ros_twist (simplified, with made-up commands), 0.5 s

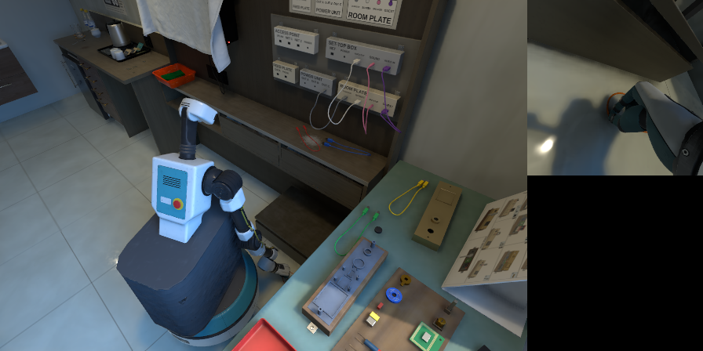R 255 -350 16, -7 0 -100, 60 -80 -4, 0, tips 15 46 123, 16 55 126, 6 45 63, -10 43 56, -22 42 51. Base. Camera -533 -673 1643, 66 32 -68, 38 -92 -7

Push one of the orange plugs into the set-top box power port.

twist: {linear: {x: 0.000, y: 0.000, z: 0.000}, angular: {x: 0.00, y: 0.00, z: 0.00}}
gripper: {position: 0.000}
thumb: {thumb_x: 0.000, thumb_y: 0.000, thumb_z: 0.000}
index: {index_x: 0.000, index_y: 0.000, index_z: 0.000}
middle: {middle_x: 0.000, middle_y: 0.000, middle_z: 0.000}
ring: {ring_x: 0.000, ring_y: 0.000, ring_z: 0.000}
little: {little_x: 0.000, little_y: 0.000, little_z: 0.000}
cmd_vel: {linear: {x: -0.045, y: 0.032}, angular: {z: 0.154}}
